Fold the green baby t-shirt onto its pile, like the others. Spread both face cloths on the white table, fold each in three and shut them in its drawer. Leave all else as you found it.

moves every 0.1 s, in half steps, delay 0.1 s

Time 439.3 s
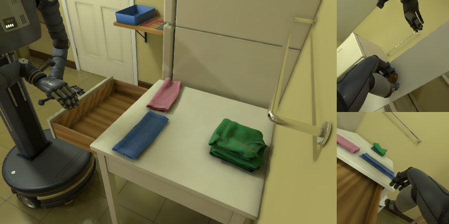C538 R409638433545587478578450462035t514522624i521572626m504572625r487572622l473574609e335604378 L393678491583538459466593517015t515466624i522437626m502436626r488443622l472441609e346637582

Ll500499500
Lt500505500i499500499m501498498r500491500l500492500
Li499499499m501497499
Lt500505501i499498499m501497499
L490504505m501498500
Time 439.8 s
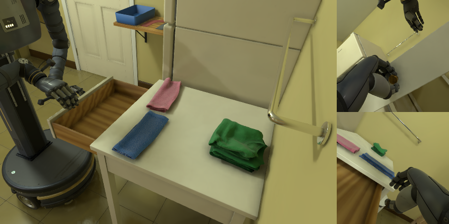C538 R409638433545587478578450462035t514522624i521572626m504572625r487572622l473574609e335604378 L392678492583538458466593517023t515470624i521433626m503432625r488435622l472433610e346637582

Lt500505500i500496499m502495499r500496500l500496500
Lt501504500m502495499
L494502502
L496502502m500498500
